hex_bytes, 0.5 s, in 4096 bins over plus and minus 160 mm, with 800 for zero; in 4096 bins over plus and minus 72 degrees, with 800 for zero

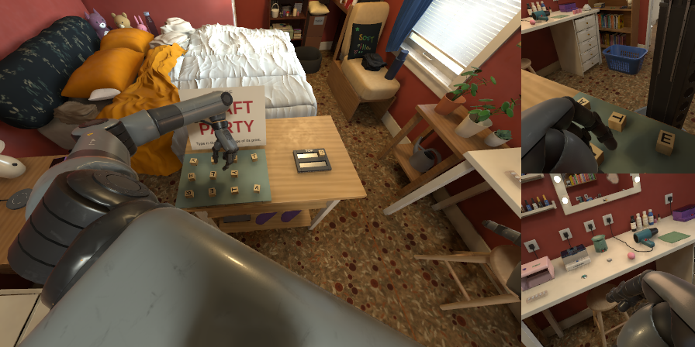R 534 369 70, 39 65 65, 83 6 -55, 96, tips 17 -13 122, 29 106 123, 6 107 125, -18 107 121. L -159 572 412, -35 86 -38, -82 -8 57, 21, tips 17 -20 124, 26 -72 125, 6 -44 75, -13 -40 67. Base. Head 27 58. Camera 1449, 0 84 54, 100 0 0

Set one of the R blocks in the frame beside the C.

800800800800800800000800800800800800800800800800800800800A91AB1AC366F7B5ABEC67800800800800800800800800800800800800800800800800800
